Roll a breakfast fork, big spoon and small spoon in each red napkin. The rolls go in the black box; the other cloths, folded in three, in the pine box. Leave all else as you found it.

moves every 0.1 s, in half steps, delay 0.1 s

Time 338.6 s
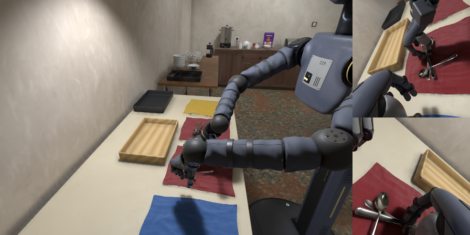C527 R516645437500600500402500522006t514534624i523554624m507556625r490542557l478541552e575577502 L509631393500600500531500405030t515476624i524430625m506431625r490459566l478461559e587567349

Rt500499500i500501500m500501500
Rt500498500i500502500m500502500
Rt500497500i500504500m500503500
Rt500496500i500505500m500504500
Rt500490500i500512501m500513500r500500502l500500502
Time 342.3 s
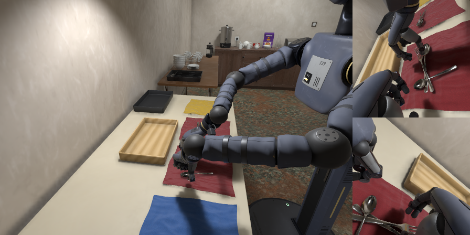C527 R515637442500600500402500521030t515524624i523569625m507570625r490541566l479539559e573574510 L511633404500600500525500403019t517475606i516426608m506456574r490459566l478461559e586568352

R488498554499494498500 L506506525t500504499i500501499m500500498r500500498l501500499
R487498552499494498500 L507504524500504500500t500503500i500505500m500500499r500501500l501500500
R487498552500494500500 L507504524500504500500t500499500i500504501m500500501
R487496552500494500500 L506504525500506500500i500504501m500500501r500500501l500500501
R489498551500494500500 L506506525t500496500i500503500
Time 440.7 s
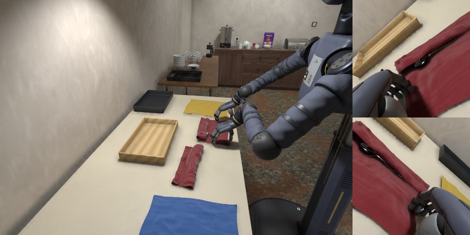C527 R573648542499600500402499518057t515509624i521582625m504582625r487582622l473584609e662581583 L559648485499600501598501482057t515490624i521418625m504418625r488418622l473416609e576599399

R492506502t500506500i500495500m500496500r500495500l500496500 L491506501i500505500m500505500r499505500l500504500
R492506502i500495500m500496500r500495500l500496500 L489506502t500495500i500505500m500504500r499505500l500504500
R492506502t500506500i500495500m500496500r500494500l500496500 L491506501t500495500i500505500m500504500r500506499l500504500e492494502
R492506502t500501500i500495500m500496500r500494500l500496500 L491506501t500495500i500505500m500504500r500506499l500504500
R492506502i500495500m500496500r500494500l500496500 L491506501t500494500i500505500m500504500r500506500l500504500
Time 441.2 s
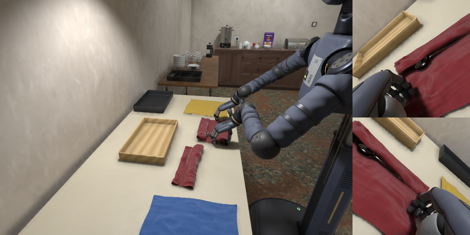C527 R571648542499600500402499518047t515512624i521574625m504575625r487574622l473578609e661581583 L558648485499600501598501482047t515488624i521426625m504425625r487426622l473422609e575598399

R492506502i500495500m500496500r500494500l500496500 L491506501i500504500m500504500l500504500
R492506502i500495500m500496500r500494500l500496500 L491506501t500494500i500504500m500504500r500505500l500504500
R492506502t501501500i500495500m500496500r500494500l500496500 L490506499t500494500i500504500m500504500r500505500l500504500
R493506504i500495500m500496500r500494500l500496500 L490506499i500504500m500504500r500505500l500504500
R493506504i500495500m500496500r500494500l500495500 L490506499t500494500i500504500m500504500r500505500l500505500
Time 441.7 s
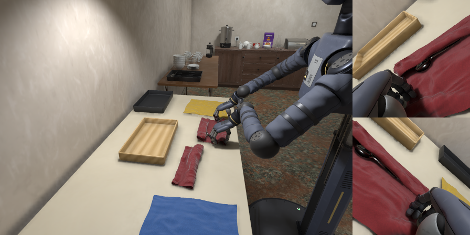C527 R569648542499600500402499518043t515510624i521567625m504569625r487565622l472572609e659582583 L556648486499600501598501482037t515484624i521432625m504431625r487434622l473428609e574597400

R494506501i500495500m500496500r500494500l500495500 L491506501t500493500i500504500m500504501r500505500l500505500
R494506501i500495500m500496500r500494499l500495500 L491506501i500504500m500504501r500505500l500505500
R492506502i500495500m500496500r500494499l500495500 L491506501t500493500i500504500m500504500r500505500l500505500
R492506502i500495500m500496500r500494500l500494500 L491506501t500493500i500504500m500505500r500505500l500506500
R494506501i500495500m500496500r500495500l500494500 L491506501t500492500i500504500m500505500r500506500l500506500
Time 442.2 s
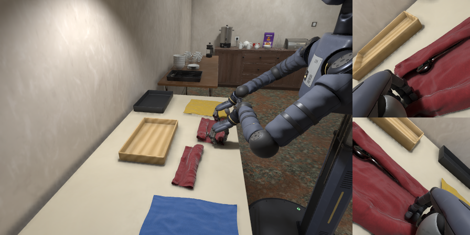C527 R567648543499600500402499518035t515510624i521559625m504562625r487555621l472564609e658582582 L554648486500600501598501482027t515481625i521439625m504438625r487442622l472436609e574597400

R494506501i500495500m500496500r500495500l500494500 L490506499t500491499i500505500m500505500r500506500l500506500
R494506501i500495500m500496500r500494500l500494500 L490506499t501491499i500505500m500505500r500506500l500506500
R495506503i500495500m500496500l500494500 L490506499t500491499i500505500m500505500r500506500l500506500
R497506502i500495500m500496500l501494500 Lt500493500i500505500m500505500r500505500l500506500
Ri500496499m500496500l501494500 L497506499t500494500i500505500m500505500l500506500
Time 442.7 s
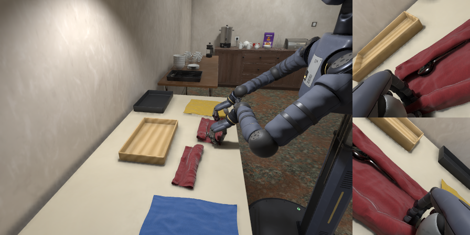C527 R566648543498600500402498518028t515511624i521552625m504556625r487548622l472554610e657583582 L552648486499600501598501482010t515471624i521446625m504446625r487451622l472446610e573597400

Ri500496499m500496500 Lt500494500i500505500m500505500
Rm500496500 Lt500492500i500505499m500505500
Rm500496501 Lt500492500i500504499m500504500
Rm500496501 Lt500491499
Rm500496500 Lt500490499
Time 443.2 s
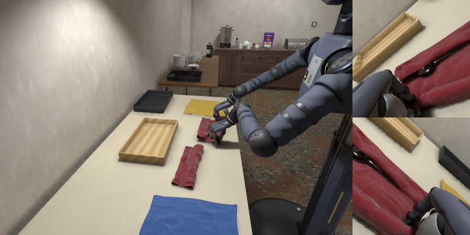C527 R566648543499600500402499518021t515512624i521547624m504549625r487547622l473549610e657583582 L552648486499600501598501482000t515466626i521452625m504452626r487453622l472451610e573597400

Rt500521498i499496498m500500499 Lt500490499
Rt501532495i499491496m500498498 Lt501490497i499504499m500503499
Rt503539491i498487494m500495497 Lt502479492i498511495m500506497
Ri499489495m500494498 Lt504469486i498517492m501508495
Rt503523492m501493498 Lt504467485i498518492m501508495
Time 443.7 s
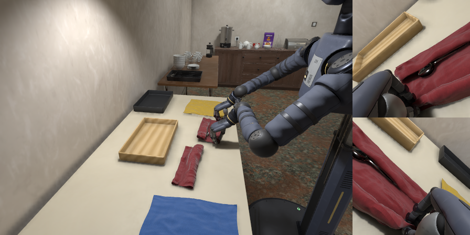C527 R566648543499600500402499518000t515533622i521544623m504545623r487547622l473549610e657583582 L552648486499600501598501482000t514463625i520450625m503453626r487453622l472451610e573597400

Rt503523492m501494498
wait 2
Rt503523491
hold
R501502502 L497506499
R501500502 L497504499
R500498500 L497502499
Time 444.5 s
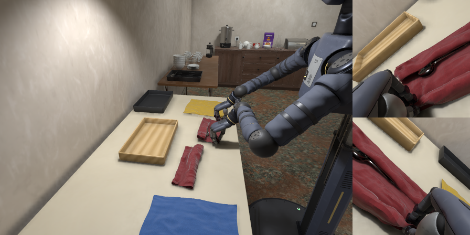C527 R566648543499600500402499518000t514533623i520545624m504544624r487547622l473549610e657583582 L552648486499600501598501482000t514462625i522451625m503454625r487453622l472451610e573597400

R498496501 L499500498
hold
R500498500
hold
hold
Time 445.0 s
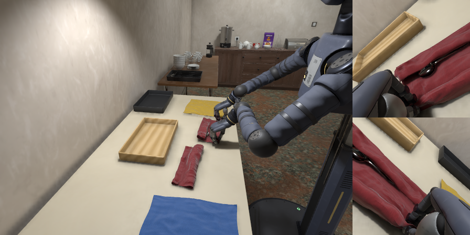C527 R566647543499600500402499518000t514533623i520545624m504544624r487547622l473549610e657582582 L552648486499600500598501482000t515462625i522451625m503454625r487453622l472451610e573597400

hold
R498498501 L500498500
R498494501499500498500 L497494499499500498500
R496486500500500496500 L496490500500500496500
R494480501499500494500 L494486501499500494500
R492478502499500494500 L493482500499500494500
R490478503499500491500 L493482500499500494500
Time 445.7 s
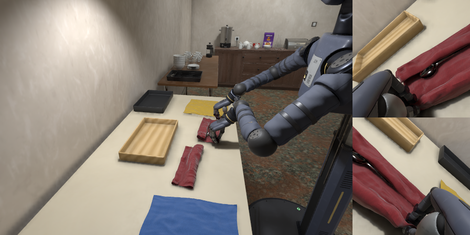C527 R565645543502600500402502518000t514533623i520545624m504544624r487547622l473549610e656581582 L551646486502600500598498482000t515462625i522451625m503454625r487453622l472451610e572596400

R488480503499500491500 L491482501498500492500
R488480503499500491500 L489482502499500491500
R485482502498500489500e473486502 L487484501498500489500
R480482502497500488500 L484486500498500489500
R479484503497500488500 L483488503498500489500
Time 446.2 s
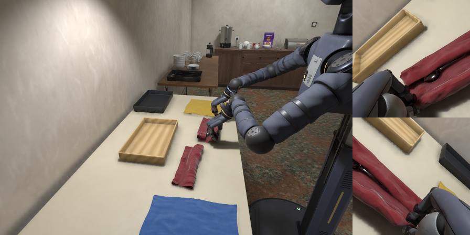C527 R562640544510600499402510518000t514533623i520545624m504544624r487547622l473549610e650579583 L549641486509600499598490483000t515462625i522451625m503454625r487453622l472451610e570593401

R480486505498500489500t504523491 L483488503498500489500
R480486505498500489500 L483488503497500488500
R479488503497500488500 L482488501497500488500
R476490503497500488500 L480492502497500488500
R474494504499500487500 L479494503497500488500
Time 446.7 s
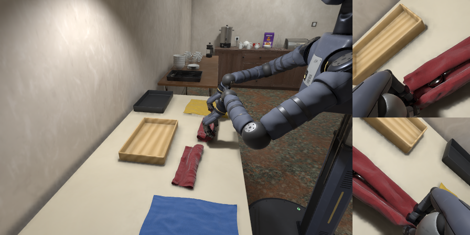C527 R557636545521598496404521517000t514534623i520545624m504544624r487547622l473549610e642577581 L545638487520598496596480483000t515462625i522451625m503454625r487453622l472451610e567590403

R475496506499500487500 L479494503497500488500
R475496506497500488500 L479496503499500487500
R475498506497500488500 L479498503499500487500e487484513
R474498504497500488500 L479498503497500488500
R477500505498500489500 L480498502497500488500
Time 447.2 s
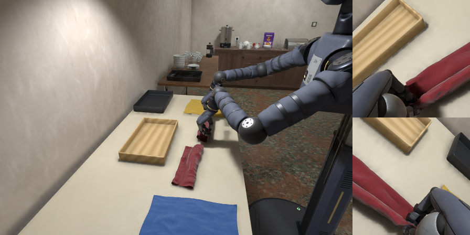C527 R551634546532595494407533517000t514534623i520545624m504544624r487547622l473549610e632577577 L540637488532595495593468483000t515462625i522451625m503454625r487453622l472451610e565587407

R479502503499500491500 L481500504498500489500
R480504502499500491500 L483502503499500491500
R480506502499500491500 L482504501499500491500
R481506504499500494500 L482504501498500492500
R480506502499500494500 L483504503499500494500
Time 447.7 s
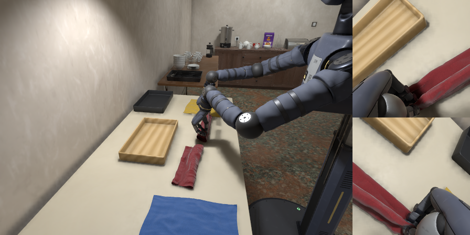C527 R545635547541591493411542516000t514534623i520545624m504544624r487547622l473549610e624576573 L535637489541591493589458484000t515462625i522451625m503454625r487453622l472451610e563585411

R481506504500500493500 L483504503499500494500
R481508504500500493500 L485504502498500492500
R481506504499500494500 L485504502499500494500
R483506503499500494500 L487502501499500494500
R487504501500500496500 L491502501500500496500
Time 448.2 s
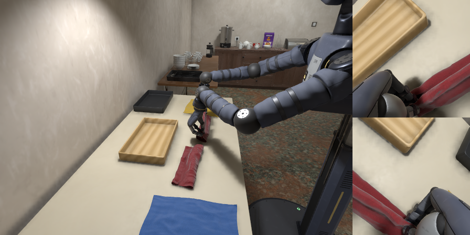C527 R541637548547588492413547516000t514534623i520545624m504544624r487547622l473549610e617576568 L531638490547588491586452485000t515462625i522451625m503454625r487453622l472451610e563583415

R492502502 L494502501
R496500500499500498500
R500500500 L500498500500500500500
hold
hold
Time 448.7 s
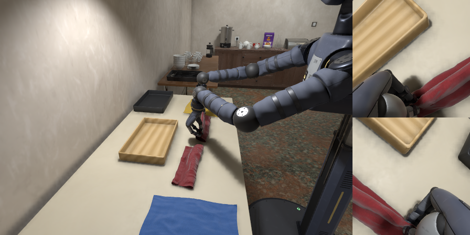C527 R539638548549587491415550515000t514534623i520545624m504544624r487547622l473549610e614575565 L530638490549587491585450485000t515462625i522451625m503454625r487453622l472451610e562582417

hold
R498500501 L497500499
R497500502 L496502500
R494502501 L491502501501500497500
R491504501501500497500 L488502500
R488504500 L485500502499500498500
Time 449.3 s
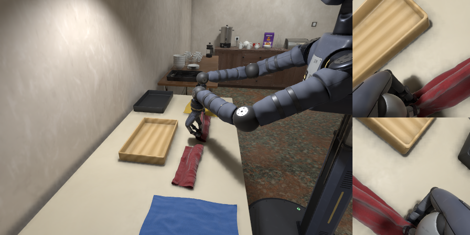C527 R538638548549587491415550515000t514534623i520545624m504544624r487547622l473549610e613575565 L529638490550586491585450485000t515462625i522451625m503454625r487453622l472451610e562582418

R487504501501500497500 L485500502498500497500
R488506503499500498500 L486500504
R488506503499500498500 L486502504
R489506504499500498500 L486504504
R489506502 L487506501501500497500
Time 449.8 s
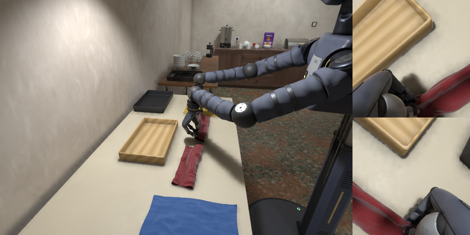C527 R535639549551585491416552515000t514534623i520545624m504544624r487547622l473549610e609574561 L525639491552585491584448485000t515462625i522451625m503454625r487453622l472451610e562580422

R491508501 L488508500
R491510501 L488508500500500500500
R491510501 L489510502
R494510501 L489510502499500503500
R494510501501500502500 L491512501
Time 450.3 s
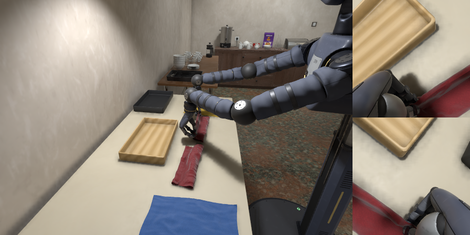C527 R532642549552585490416553515000t514534623i520545624m504544624r487547622l473549610e606574557 L522641491552585491583447485000t515462625i522451625m503454625r487453622l472451610e562579425

R496510500 L494510501501500502500
R498508501501500502500 L496508500501500502500
L497506499
R498502501
hold
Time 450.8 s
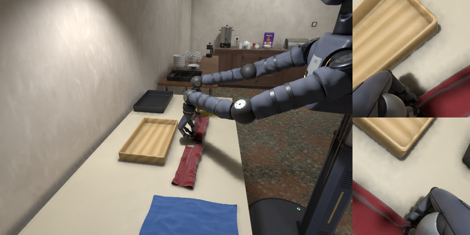C527 R531644549551586491416552515000t514534623i520545624m504544624r487547622l473549610e605575556 L520643491551585491584448485000t515462625i522451625m503454625r487453622l472451610e562579426

hold
hold
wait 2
Rt503522492
Rt503516495i500495498m500501499r500505500l499504500 Lt503478491i498509496m502501498r500495500l500496500
Rt501504499i501510501m499513500r500510500l498515501 Lt501496497i499495500m501489501r500490500l499489500
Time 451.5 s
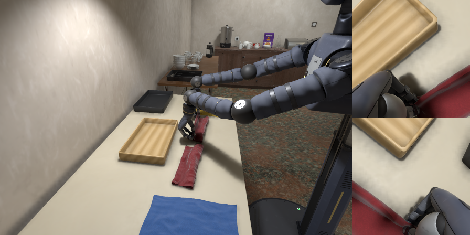C527 R531644550551586491416552515000t514534623i520545624m504544624r487547622l473549610e605575556 L520643491551585491584448485000t515462625i522451625m503454625r487453622l472451610e563579426

Rt501494501i501520501m500518501r499517500l499517500 Lt500510499i499490499m501486500r500479502l500483500
Rt501491502i500519501m500516501r501512500l501515499 Lt500514500i499484501m500483501r500485501
Ri500515500m500512501r501509500l501507499 Lt500514501i499485500m500488500r500491499
Rt500496501i500505500m500506500r501505500 Lt500506500i499492500l501496499
Ri500501500l500501500 Lt500501500i500499499m500498500
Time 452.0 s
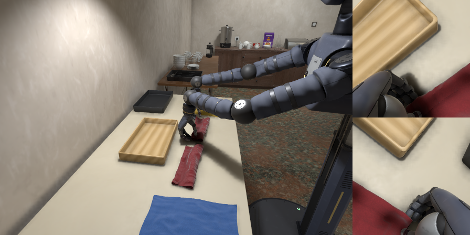C527 R531644550551586491416552515023t515527624i521567625m504565625r488564622l472568609e605575556 L520643491551585491584448485024t515473624i521433626m504434625r487434622l472433610e563579426

Li500501500
Ll500499500
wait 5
R500498500501500502500 L500498500499500503500
R498494501499500503500 L498496501500500504500
R497490502500500504500 L496492500501500506500
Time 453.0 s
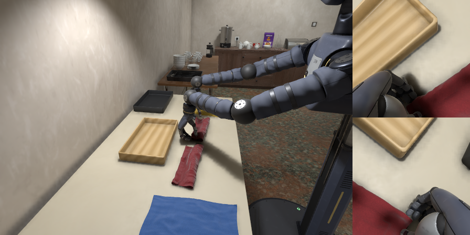C527 R531644550550586491415551516025t515527624i521567625m504567625r488567622l472569609e605575556 L520643492550586491585449485025t515473624i521434625m504433625r487434621l472431609e562579426

R494488501501500506500 L492488502501500506500
R491486501501500509500 L491484501502500508500
R491484501502500511500 L491482501502500508500
R494478501503500512500 L492480498502500511500
R497474499503500512500e519492528 L495476499501500513500
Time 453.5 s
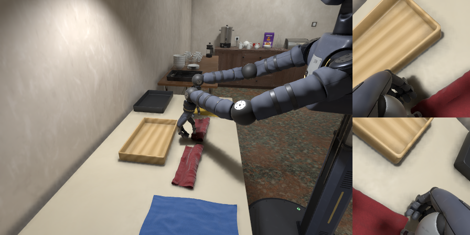C527 R528640550544590492412544516025t515527624i521567625m504567625r488567622l472569609e607574559 L518640492544589492588455484025t515473624i521434625m504433625r487434621l472431609e562579424

R500470500502500515500 L499472494503500517500
R500466500503500517500 L500468493503500517500
R502468499503500517500 L499468491503500517500
R502470499502500515500 L500470493502500515500e492494472
R501478502502500511500 L501480495502500511500e494494478
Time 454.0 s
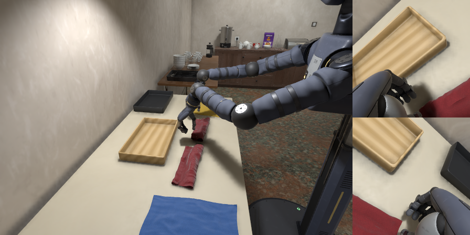C527 R528632550530595495406531517025t515527624i521567625m504567625r488567622l472569609e614573566 L516632490530595495594469483025t515473624i521434625m504433625r487434621l472431609e560579416

R500484500501500509500 L499486498502500508500
L500494500
hold
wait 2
L502500499500500504500t500508500i500491500m500492500r500491500l500491500
L503500498502500511500t500513500i500487500m500487500r501488500l500487500
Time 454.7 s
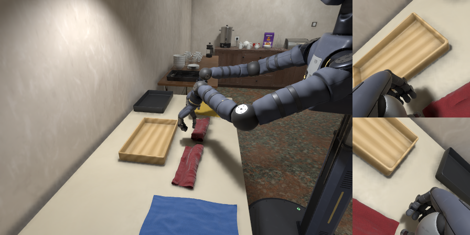C527 R528630550525597495405526517025t515527624i521567625m504567625r488567622l472569609e617573569 L516630490526597496595474483025t515473624i521434625m504433625r487434621l472431609e560578413

L507502496502500520500r500488500
L511504496505500527500
L514506496505500532500
L514506496506500534500
L514508496506500534500
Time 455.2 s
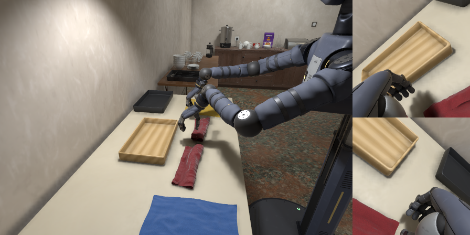C527 R528630550525597495405526517025t515527624i521567625m504567625r488567622l472569609e616573569 L517630489506600499598494483050t515486624i521421626m504420625r487420621l472418609e561582407

L512508497506500534500
L512508497506500534500
L514508496506500534500e515516482
L514512496506500534500
L514514496506500534500
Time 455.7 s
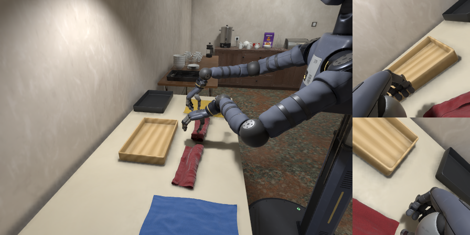C527 R528630550525597495405526517025t515527624i521567625m504567625r488567622l472569609e616573569 L520632489475597504595525483051t515486624i521421626m504420625r487420621l472418609e565588401

L512518497505500532500
L512520497504500530500
L509520499505500523500
L504518500504500514500
L502516499502500508500
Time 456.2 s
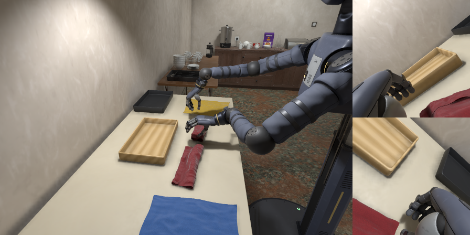C527 R528630550525597495405526517025t515527624i521567625m504567625r488567622l472569609e617573569 L522636488450586509585551485051t515486624i521421626m504420625r487420621l472418609e571594400

L502514499500500504500
L500510500
L500506500
L500504500
hold
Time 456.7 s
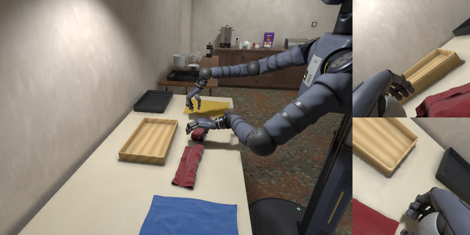C527 R528630550525597495405526517025t515527624i521567625m504567625r488567622l472569609e617573569 L522640488447584510583554485051t515486624i521421626m504420625r487420621l472418609e572595400

hold
L500498500
hold
hold
hold
L500498500
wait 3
L499502498
L497502499501500502500
L496504500e495496503
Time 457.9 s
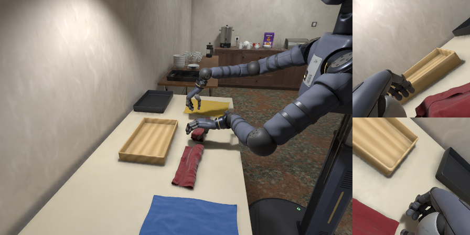C527 R528630550525597495405526517025t515527624i521567625m504567625r488567622l472569609e617573569 L522640488447584510583554485051t515486624i521421626m504420625r487420621l472418609e572596400

L494506501499500503500
L491504501499500503500
L491502501
L488500500501500502500
L489500502502500503500
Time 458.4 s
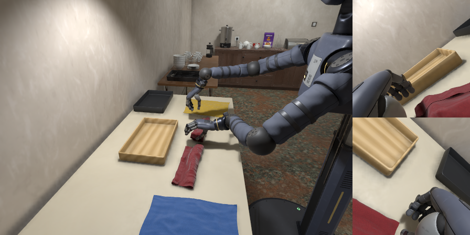C527 R528630550525597495405526517025t515527624i521567625m504567625r488567622l472569609e617573569 L520641488445583510582556485051t515486624i521421626m504420625r487420621l472418609e572595401

L489498502
L490496503
L490492503
L492490502
L492490502
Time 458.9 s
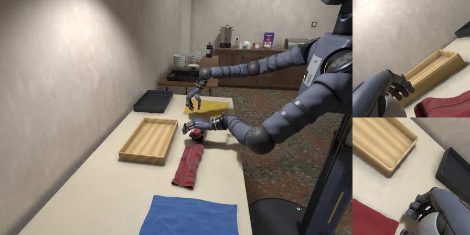C527 R528630550525597495405526517025t515527624i521567625m504567625r488567622l472569609e617573569 L517640489444582510581557486051t515486624i521421626m504420625r487420621l472418609e571595402

L490490503
L491490505
L493488504499500498500
L493488504
L492490502
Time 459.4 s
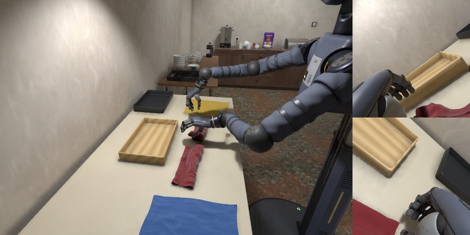C527 R528630550525597495405526517025t515527624i521567625m504567625r488567622l472569609e617573569 L515637490444582510581557486051t515486624i521421626m504420625r487420621l472418609e570593403

L495492503
L497494502
hold
L500500500499500498500
L500500500
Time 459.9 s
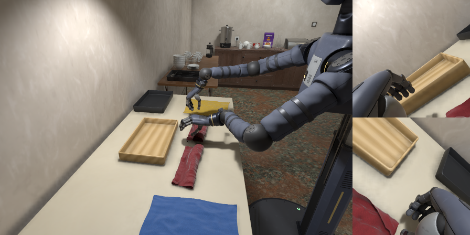C527 R528630550525597495405526517025t515527624i521567625m504567625r488567622l472569609e617573569 L514635491445583510581556486051t515486624i521421626m504420625r487420621l472418609e569593403

hold
hold
R501498495t500496500i500504500m500504500r500504500l500504500 L500494496501500497500t500504500i500496500m500496500r500496500l500496500
R503498489501500502500t500488500i500512500m500512500r500511500l500513500 L498486489499500494500t500506500i500494500m500494500r500494500l500495500
R505500478501502506500t500480500i500520500m500520500r500518500l499520500 L497476479497500488500e483478475
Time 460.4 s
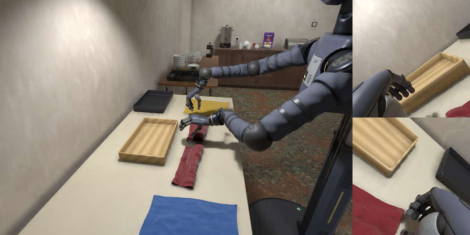C527 R528629550525597495405526517026t515526624i521567625m504567625r488568622l472570609e617573569 L514635490446583510582555485052t515487624i521420626m504420625r487419621l472417609e569592403

R507500470502502508500t500483500i500517500m500517500l501515500 L497470467498500480500l500497500
R509500464502504508500t500489500r500512500 L500472453495502477500l500499500
R511498463501504509500l501503499 L503480442495502477500l500499500
R511500461501504509500 L502490433497502479500
R510500459502504511500 L502496426495502480500
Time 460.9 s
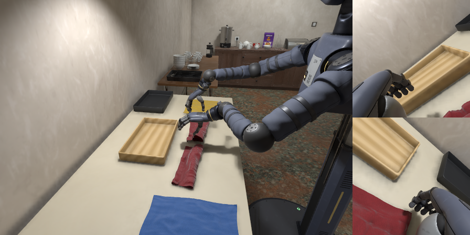C527 R529629542519598496404519520067t515506625i521588625m504588625r488588622l473589609e619576570 L514629480460592507590540483062t515492624i521415626m504415625r487414621l472412609e566586392

R510502459503502510500 L503500424495502480500e502468429
R511504461502502508500 L505500422495504480500e503464431
R509506460502502508500 L503500424496504481500e508466432
R509508460501502509500 L504502425497502479500e512468434
R510510462501502506500 L505502427497502479500e513466441
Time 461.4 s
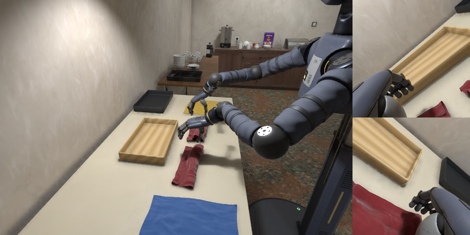C527 R532630532510599498403510523068t515505625i521588625m504588625r488589622l472591609e621579568 L515629460478597504595523479062t515492624i521415626m504415625r487414621l472412609e567579374

R511510463501502506500 L504502430496502481500
R510510462501502506500 L502508438495502484500
R510510462501502506500 L504514449496502486500
R507508465502502508500 L505516457497502488500
R507508470501502506500 L504516465498502489500
